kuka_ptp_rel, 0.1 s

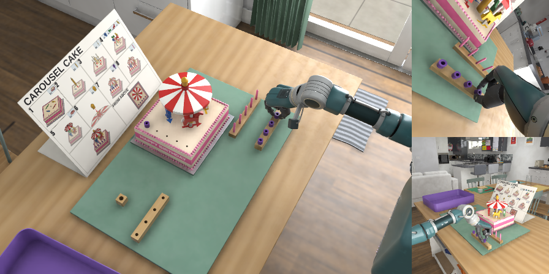R joints -7 38 4 106 23 -63 5, 470 -379 50, -1 -21 -98, 100 1 -1, 3, tips 15 33 125, 15 60 126, 7 44 69, -10 40 61, -21 40 55. Torso joints 785. Base. Camera 225 450 1143, 29 -48 -82, -86 -52 0

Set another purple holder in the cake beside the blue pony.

PTP_REL {A1 0.21, A2 0.60, A3 0.43, A4 1.16, A5 0.62, A6 -1.40, A7 0.23}
GRIP(0.0)
